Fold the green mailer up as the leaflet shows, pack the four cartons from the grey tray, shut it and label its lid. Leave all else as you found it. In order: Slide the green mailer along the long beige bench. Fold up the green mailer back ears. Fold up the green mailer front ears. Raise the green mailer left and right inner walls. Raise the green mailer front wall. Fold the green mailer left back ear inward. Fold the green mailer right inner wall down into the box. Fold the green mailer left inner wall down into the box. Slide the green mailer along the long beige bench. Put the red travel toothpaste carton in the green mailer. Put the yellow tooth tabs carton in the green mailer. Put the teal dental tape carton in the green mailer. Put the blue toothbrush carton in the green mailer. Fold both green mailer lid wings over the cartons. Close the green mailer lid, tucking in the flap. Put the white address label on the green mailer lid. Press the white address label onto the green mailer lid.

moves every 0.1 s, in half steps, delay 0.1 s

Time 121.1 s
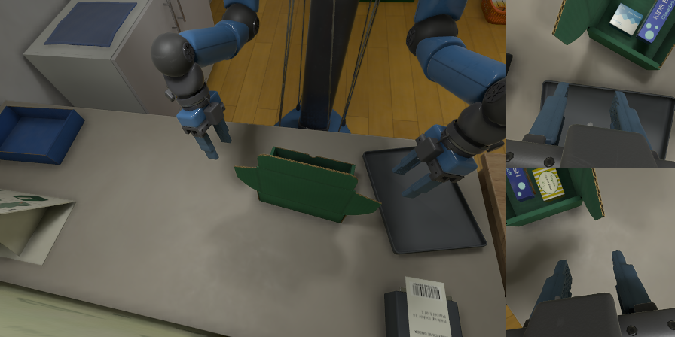C561 R469632340520594473456484412048e482608425 L571636313462592488500513599050e597609395

R501494470502484502500 L469480456493534489500
R509500471504486500500 L464484462495532489486
R519506476504490500500 L456496477501524490500
R526508485504496500500 L453506493505514493500
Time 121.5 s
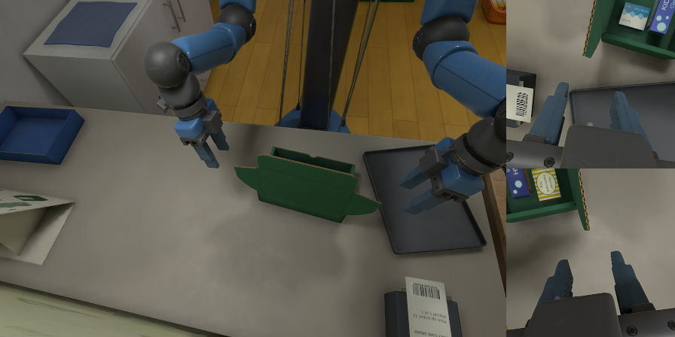C561 R469631334521595476466485407046e481604417 L566632304466594492521516596050e594602383

R519506494504500498500 L470506501504506496500
L490502503
L500500502500500500500
hold
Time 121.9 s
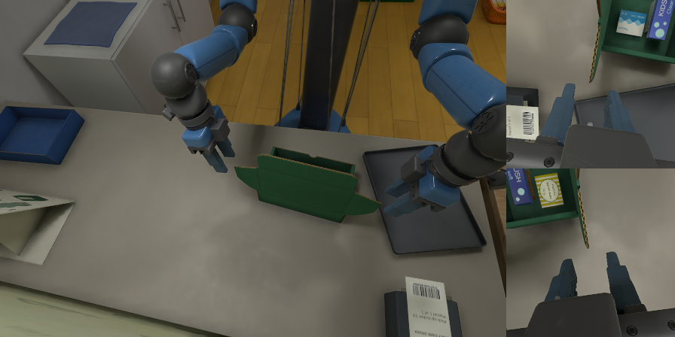C561 R473633331522595480469488406036e482603415 L559633302470595498531512594036e590599379

hold
hold
R521504492502502500488 L477504505502500498488
R542510487506504499472 L456510513506498499473
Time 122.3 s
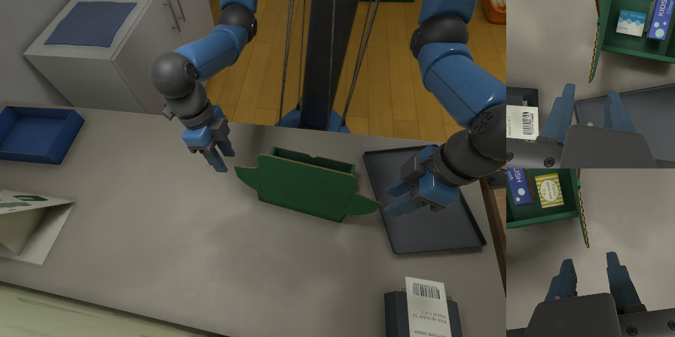C561 R474633331522595480468488406036e482603415 L558633302470595498531512594036e590599380

R544510487506504497500 L454510515506498499500
R538508486 L462508512504500498500
R525504491502500498500 L475504507504500498500
R515500496 L485500504
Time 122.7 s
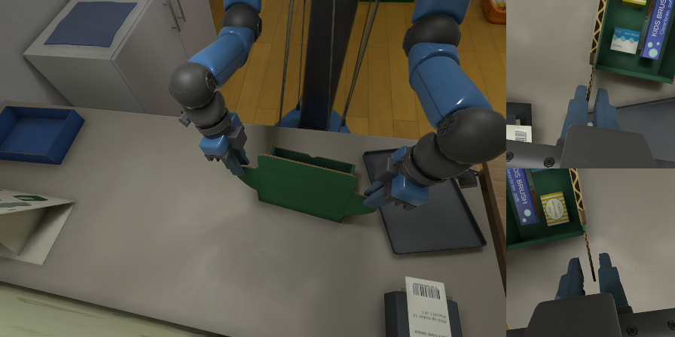C561 R483635327524596483466492406014e485602412 L549635305471596502531508595007e586598380

R506498499502500500500
hold
hold
R500500500
R500500500500500500497 L500500500500500500497
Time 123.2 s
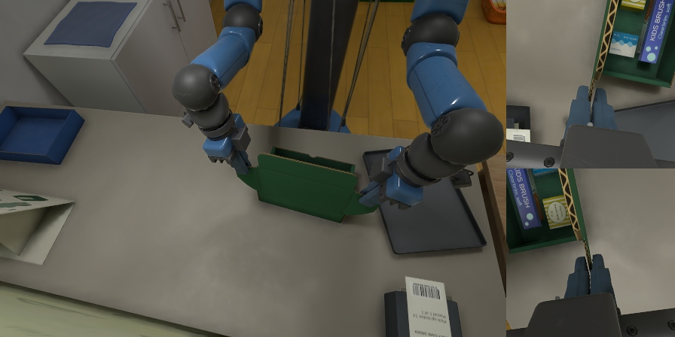C561 R484635327524596485466493406007e486602411 L548635306471596502531507595007e585598379

R502500504 L502500504
R501500506500502500500 L501498506500498500500
R503500506498510498500 L501498506500490500500
R503498506498518498500 L501500506500482500500
R505498511498528498500 L503502512500472502500
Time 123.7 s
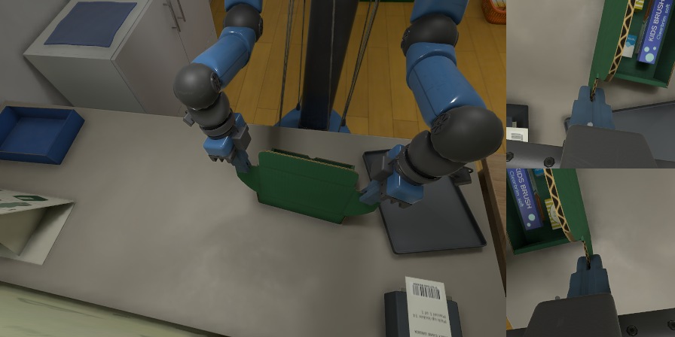C561 R484635328523596484463493407002e486602413 L548635306471596501527507596002e585599380

R509498513498534498500 L504500517500466502500
R508500515498536496500 L502500518502464502497
R508500515498538496500 L500500516502462502500
R509500511498538498500 L500502514500462502500
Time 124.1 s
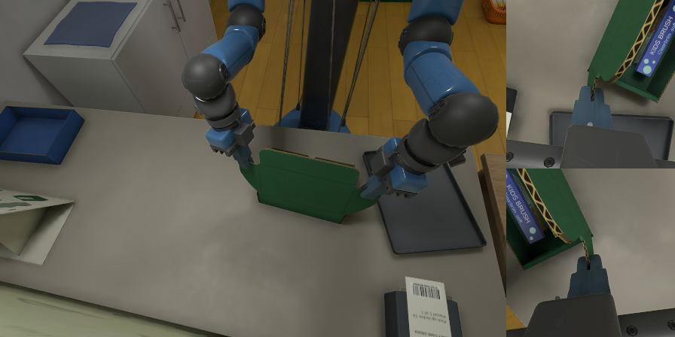C561 R485635330520595478442493419002e488606418 L549635309470595495504507600002e587603386

R509500509498536498500 L498502514500464502505
R509500507498536496500 L497500512500464502500
R509500507496536498500 L497502512500462504500
R509500507496536498500 L497502512500462504500
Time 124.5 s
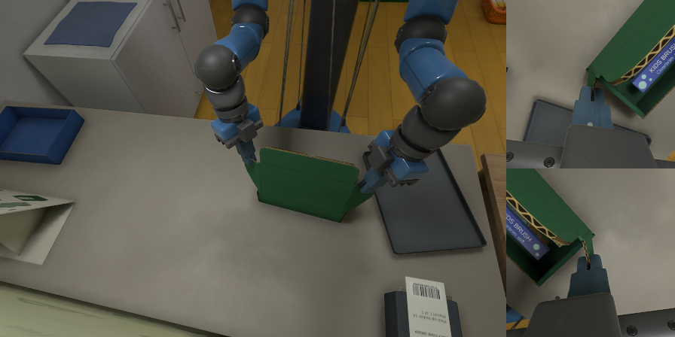C561 R487636333515595472421494439002e490609423 L549635312471595486475506597002e588606392

R511500507496538498500 L497502512500464504500
R511500505496538498500 L495502511500464504500
R511500505496536496500 L495502511500464504500
R511500505496536496500 L495502511498464504500
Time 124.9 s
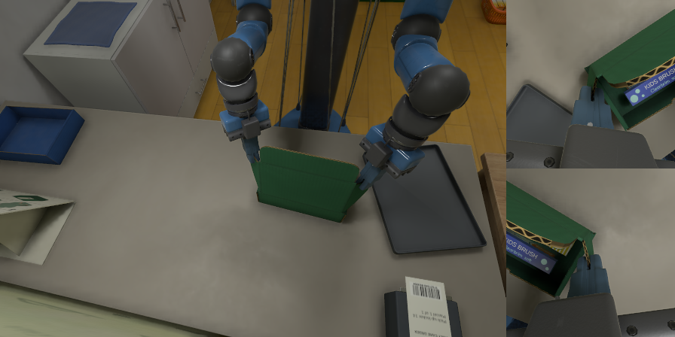C561 R489636334508594466408493461002e493611428 L548636314473594478451506587002e588609398

R511500505494536497500 L493502511497464506500
R511502505494536497500 L492502513497464506500
R511502505492536497500 L492502513497464506500
R513502506492534497500 L493504511497466508500
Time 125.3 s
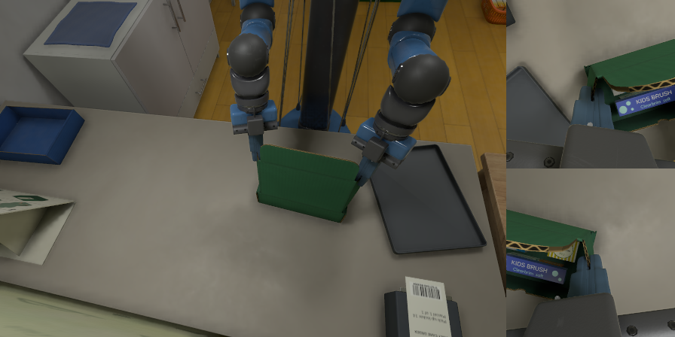C561 R491636335498592462400495492002e495612432 L547636317478592468426505567002e588611404

R514500504493534495500 L493504511497466508500
R513502506491534495500 L493504511497464508500
R513504506488534497500 L492506513493466509500
R513508510484530500500 L496510518489470511500
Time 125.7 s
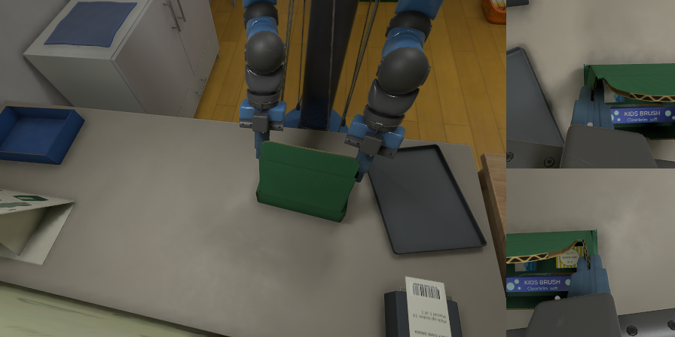C561 R494637337490590458402498519002e497613436 L545637319483590460410502544002e589613410

R512512517478524501500 L499514522483476512500
R513516524471512505500 L505520527474488513500
R511520527467502510500 L509524529468498512500
R511522529466500512500 L509526529468500512500
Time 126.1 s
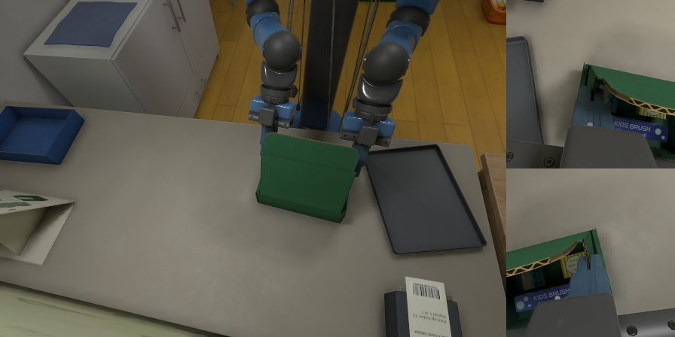C561 R497640340480581445407502537002e498616448 L545639324483581444404499527002e594616422

R509524527466500512500 L509528527469500510500
R508526521466500512500 L509532525467500510500
R506530521464500512500 L507534523467500510500
R506532519464500512500 L508534519467500510500
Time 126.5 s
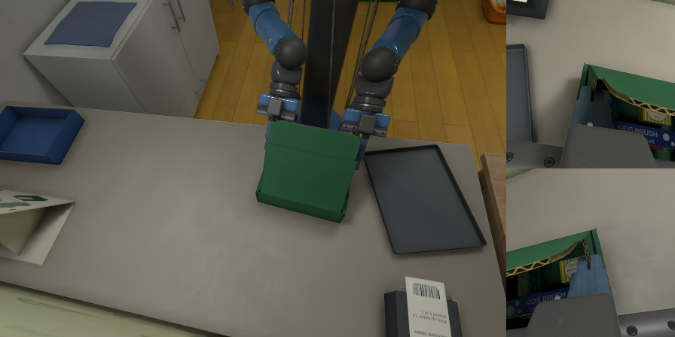C561 R499645346473562426407503537002e494616466 L547644330477561425404497527002e605616440

R506530517466500512500 L508536517467500510500
R506526515471500511500 L508532515471500511500
R505522513475500507500 L505526513477502507500
R501514506485500504500 L501518508487502505500
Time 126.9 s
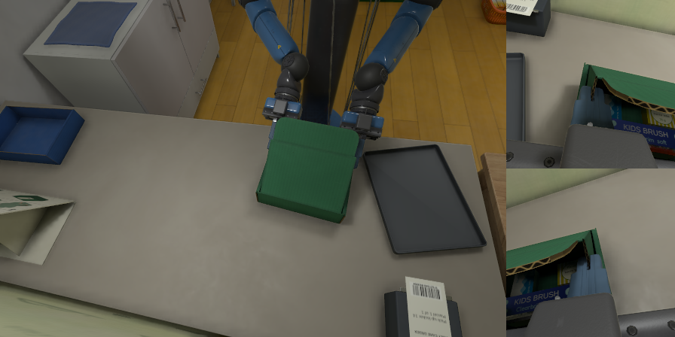C561 R500651349469541414407503535002e490615474 L549650333473540413404496528002e612614449

hold
R500498498 L498504502
hold
hold
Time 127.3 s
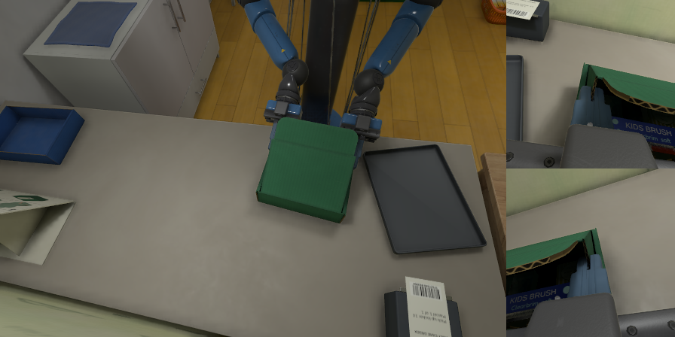C561 R500654351468533411406504535002e490615475 L549653334471532410404496529002e612614449

L498504500502500498512
L496504500
hold
L498504502
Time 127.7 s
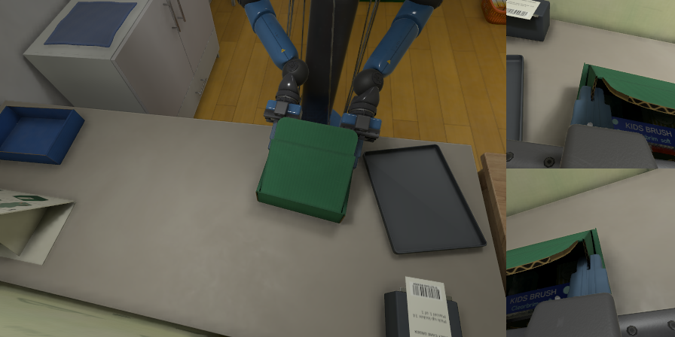C561 R500654351468533411406504535002e490615475 L549653334472532410404496529002e612614449

L501498510
L508492521500500500506
L518484536502500498500
L527478543506502497500
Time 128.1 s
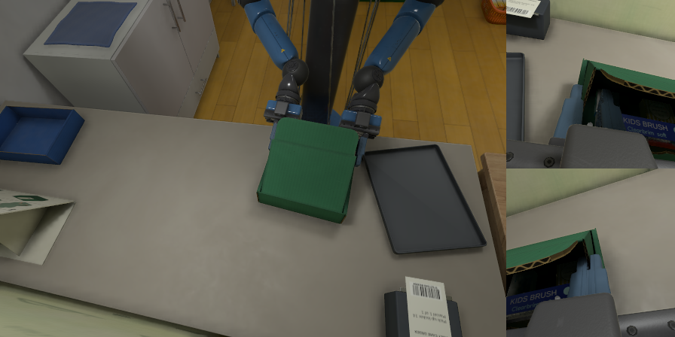C561 R500653350468533411406504535002e490615475 L549652336471532410404496529020e614614451

L534476534511502495500
L538478520513502493500
L537478512513502491500
L535476512515502492524
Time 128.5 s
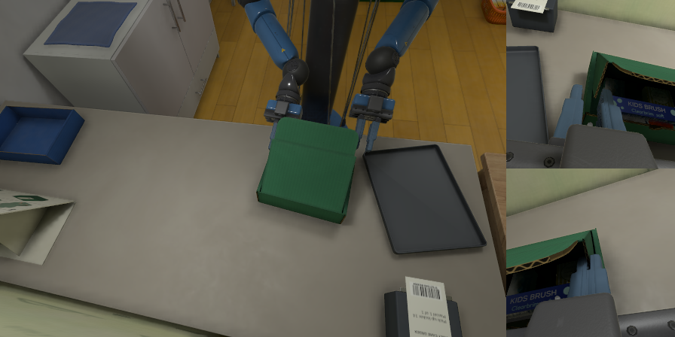C561 R501653351468533411406504535002e490615475 L558647344472541414405498530020e619611459

L527462513521502490500
L517444514528502487500
L496432514530502487500
L476432513531502490540
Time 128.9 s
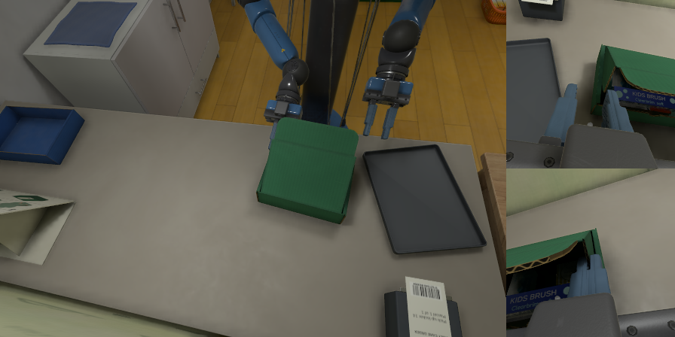C561 R500653351468533411406504535002e490615475 L562639347474556421405500531031e617610463

L452448513531500490540
L432468512531500490530
L418486513529500489500
L410496514527498491500
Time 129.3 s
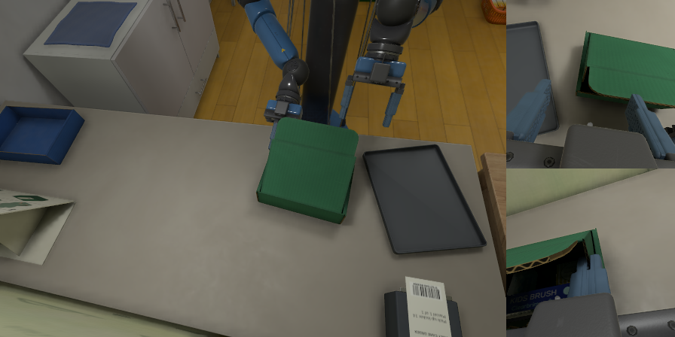C561 R501653351468533411406504535002e490615475 L551627351479576439405500532088e610615446

L416500512523498493500
L432502512519500494500
L463516508513500495500
L490530503504500498500
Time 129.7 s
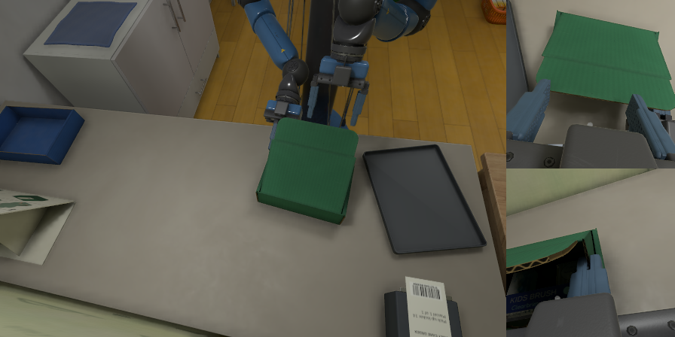C561 R500653350468533411406504535002e490615475 L534628354484586452405500532088e596617429

L502534504496500502500
L505532511492500503500
L505530511491500505500
L503530508492502503500
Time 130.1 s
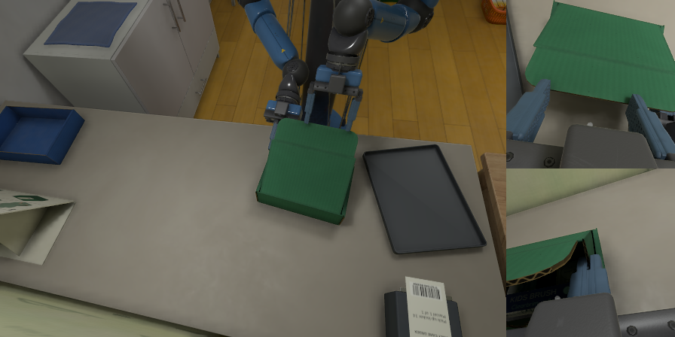C561 R500654350468533411406504535002e490615475 L534634355484585450405501532088e599617432

L502530504494500501500
L502532502496500502500
L500528500
R502496500500498500512 L500522498
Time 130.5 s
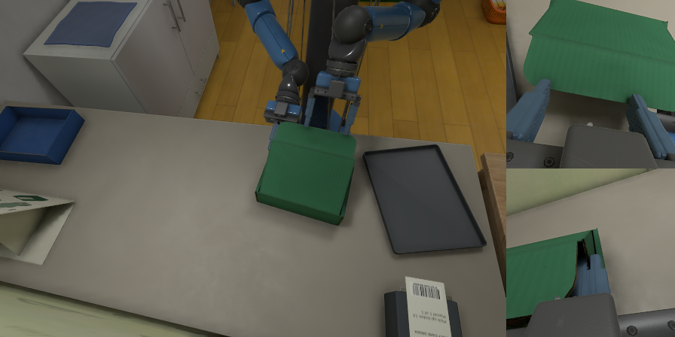C561 R500654350468533411407504535002e490615475 L535641356481582446405499532088e605616437

R500496500 L500512498498500498500
L500502498496500500500
L500492500496500500500
L500488500496498500500
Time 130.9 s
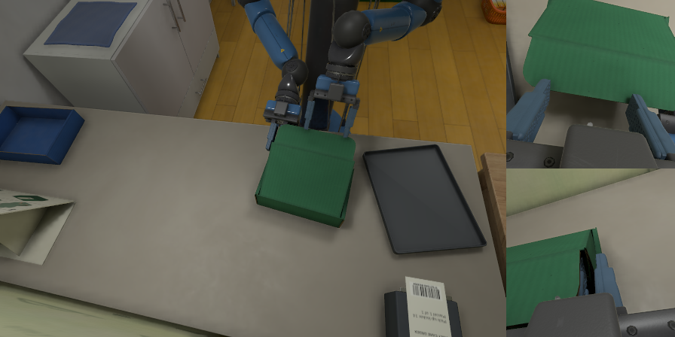C561 R500653350468533411406504535014e490615475 L535643356481581445405499532088e606616437

R503498510 L500490500
R503492523500500498500 L500496500498500500500
R500484536503500494500
R493482545509498491500
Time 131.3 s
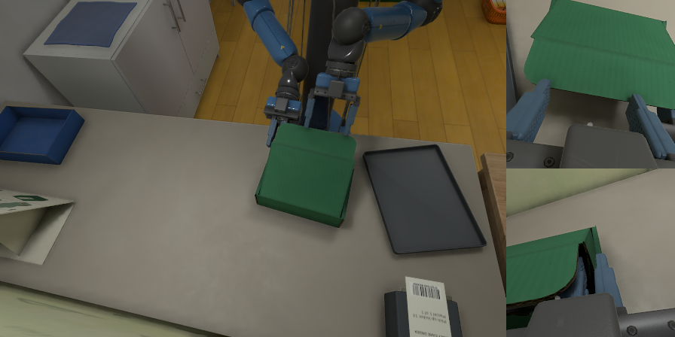C561 R501652353469533411406504534014e489615477 L535641356481580443405500532088e606616437

R472482537516496486500
R453484525522494480500
R452486513524494481500
R460488501522492480500
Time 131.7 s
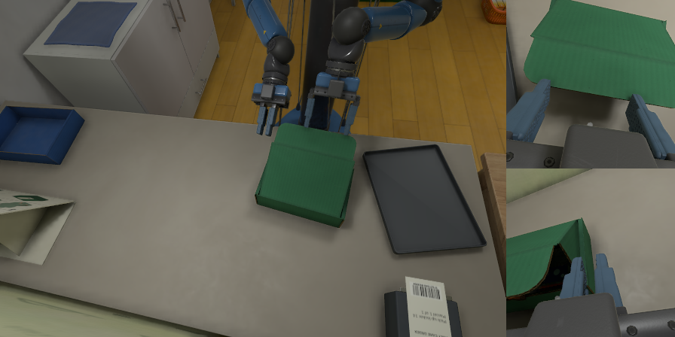C561 R493648361477549416406512532014e488612487 L535641356481580443405500532088e606616438

R470490484524488481522
R482492466526484483500
R494496449526480485540
R501498440526480485540
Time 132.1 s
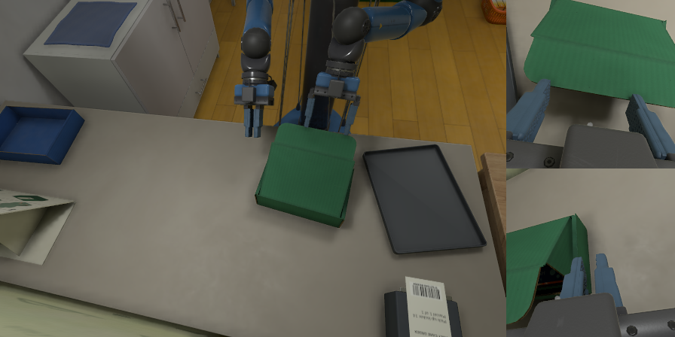C561 R487646356493566425405519526014e497614482 L535641356481580443405500532088e606616438

R503496436526478485540
R503496436526478485540
R505498436526478487536
R511500437526478487500
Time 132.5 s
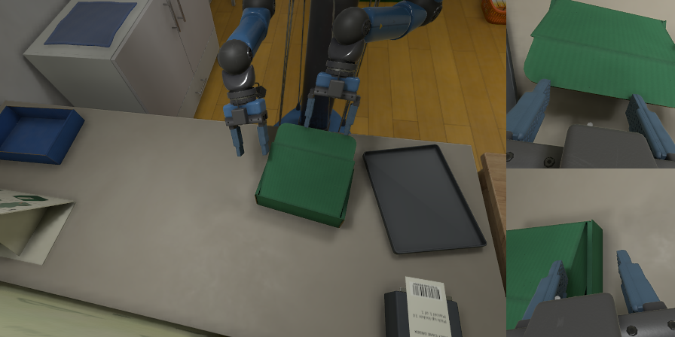C561 R488645344510577438405525516059e495617458 L535641356481580443405500532088e606616438

R529504437522476486500
R554514436516476488500
R572522438511476489500
R581524441509476491500
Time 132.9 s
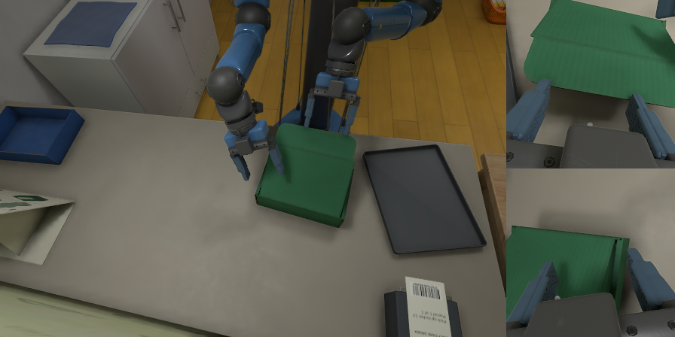C561 R497648327530585456406534501080e491612434 L535641356481580443405500532088e606616438

R583528443507476491500
R581532445505478491500
R563538457503484494500
R535544478500490498500
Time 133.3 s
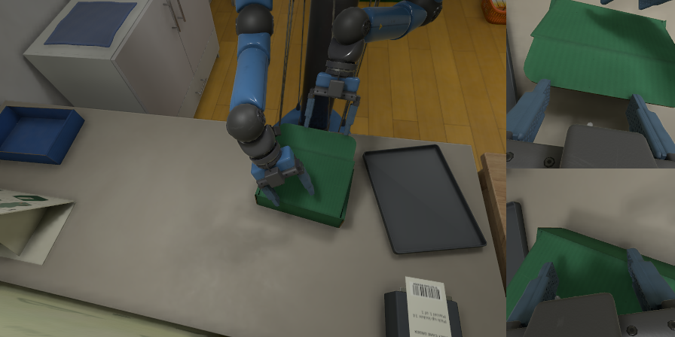C561 R514654315543584467410541487080e493605416 L535641356481580443405500532088e606616438

R514536498500496498500
R507518511
R504504515
hold
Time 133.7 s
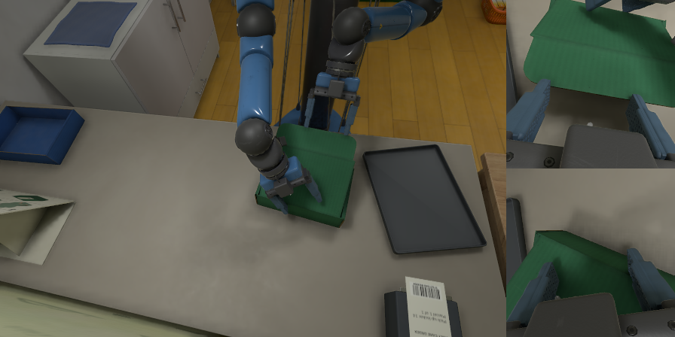C561 R518660314545584468411542484080e494603412 L535641356481580443405500532088e606616438

hold
R502504504
hold
L499510492492500503500
R499504506502502500500 L498524486477500507500
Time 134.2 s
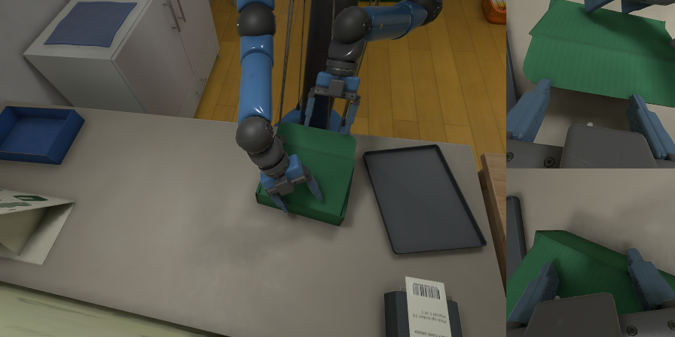C561 R518660315545584468411542484080e494603413 L535641356480579442405500533088e606616438

L496534485475500507500
R501508510502502500500 L495534487483500504500
L494532485496500502500
R501510508 L492532481508500497500
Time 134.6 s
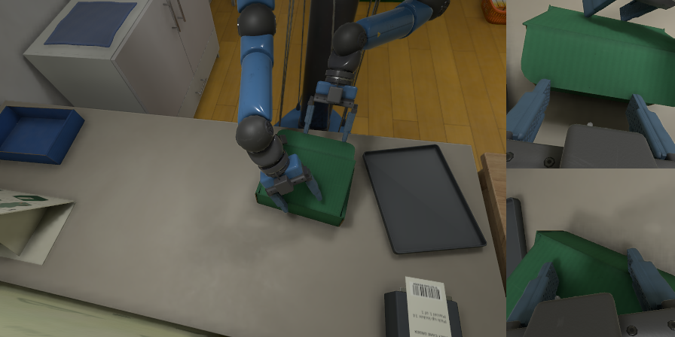C561 R518659314544583467410542484080e494604413 L534647355476570433406500533088e612615442

R501512508 L492528481517498494500
R501514508 L494524483521498492500
R501514508502500502500 L494520481523500493500
R501516508 L494516481523500493500
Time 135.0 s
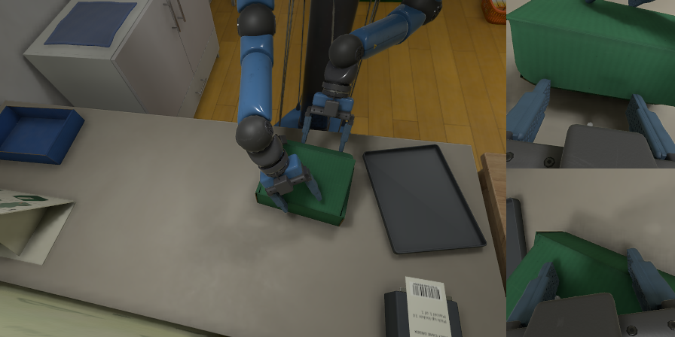C561 R518660315544583467410542485080e494604414 L533654352480580443406500533088e606616438

R501516506500498502500 L492512481521498492500
L492512479517498494500
R499516508500498504500 L494510483511500495500
R501514508497496506500 L497512490506500497500
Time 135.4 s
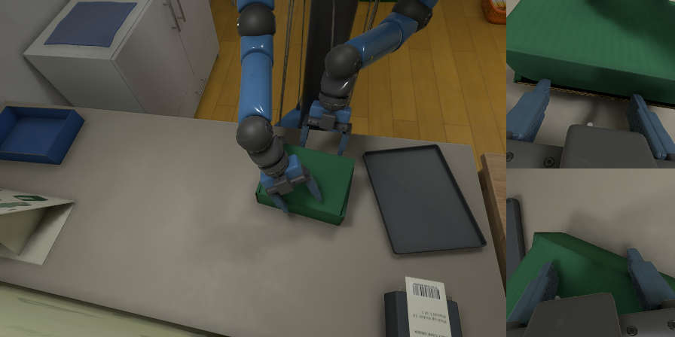C561 R518661315544583466410541484080e494604414 L532657348484588455406500533088e598617431

R501514508497496508500 L498514496
R501514506497496508500 L500514500
R501514506495496507500 L502514502
R501514506495498506500 L502514504
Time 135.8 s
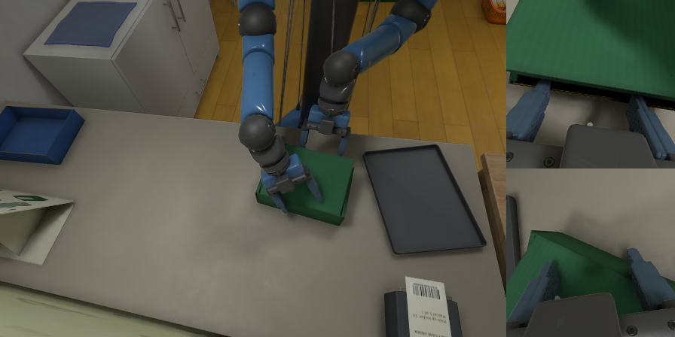C561 R518661315542583463409537480080e495605416 L532660348485589457406500533088e597617429

R501514506497498506500 L502512504500500500500
hold
hold
hold
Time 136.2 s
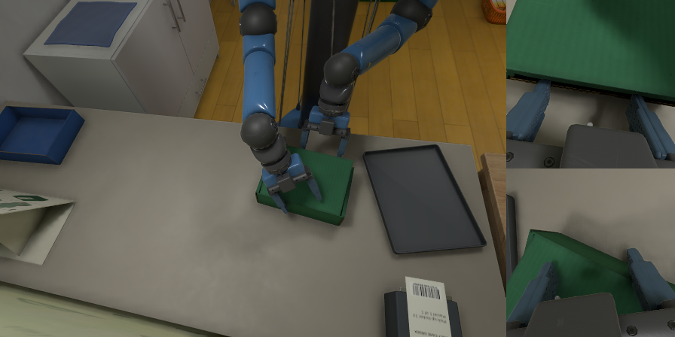C561 R518662315541583461409535478080e495606417 L533662349485589457406500533088e598617431

R500514504500498504500 L498500496
R500516500497498506500 L498502498
R498516498495500507500 L501496508
R498516498495500509500 L512486517498498502460
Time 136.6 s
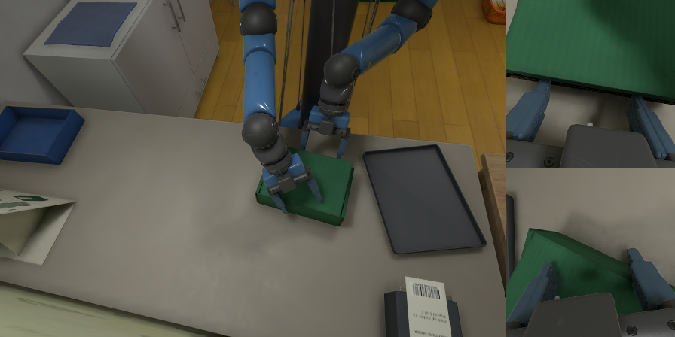C561 R518662315540583460408533477080e495606417 L533662350485589457406500533088e598617431

R498514498493498509500 L543472515495492511460
R498514498491498509500 L572460506492484521460
R498512498491500511500 L583454495489480527460
R498512498493500509500 L582456485489478529460
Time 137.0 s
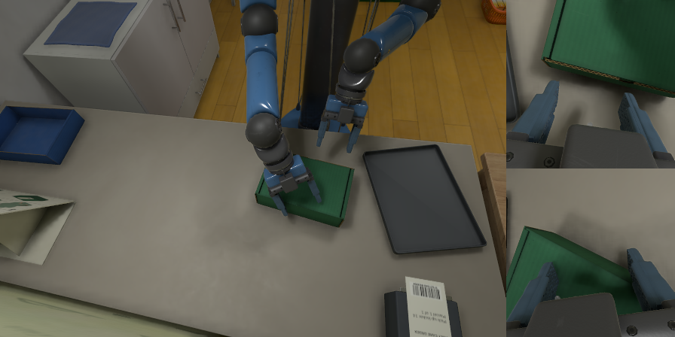C561 R518664314537582457407527474080e496607419 L541656352481586453404493527070e606616439

R498514498495500507500 L566470467493478529500
R498514498497500506500 L548484451497478530500
R500502502 L533496439501478530500
R501480510 L524504434505480531500
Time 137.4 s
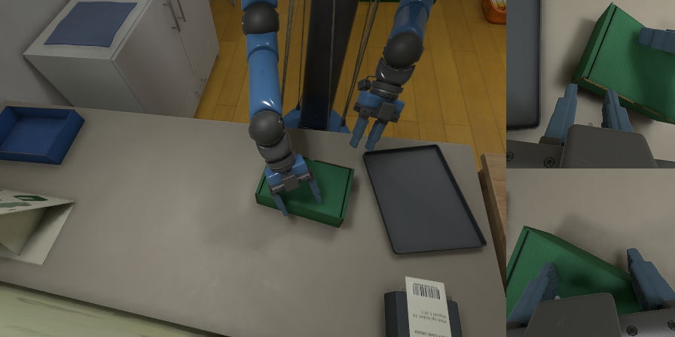C561 R518664314534582453407523472080e496607420 L557649345469577444405469510030e608614450

R504442521500502502500 L522508434505480531500
R505416531502506498460 L521504436505480531500
R494430538509512491460 L521502438505480531500
R478460536516520482460 L521504438505478531500
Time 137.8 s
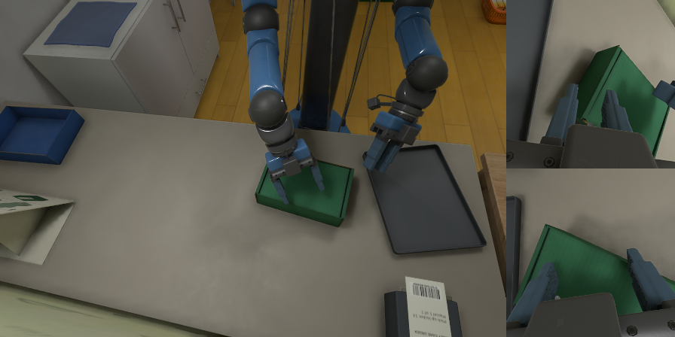C561 R518653318533582453406523475080e497610425 L561650331461571442414449496030e602616444

R471480529521522478500 L519506436505478531500
R471490525521522478460 L520506434505480531500
R471492523521524478460 L522506432505480531500
R471490525521524478460 L522506434505480531500
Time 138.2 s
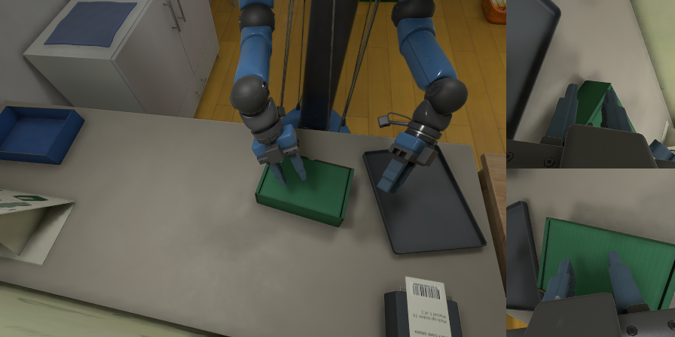C561 R513647325538583459408539494040e494611428 L566651317454563437430431481030e600617434

R473490527521522478500 L523504436505480531500
R475490527519522478500 L523502438505480531500
R475492523516520482500 L523504436505478531500
R480494518516516486500 L522504434505478531500
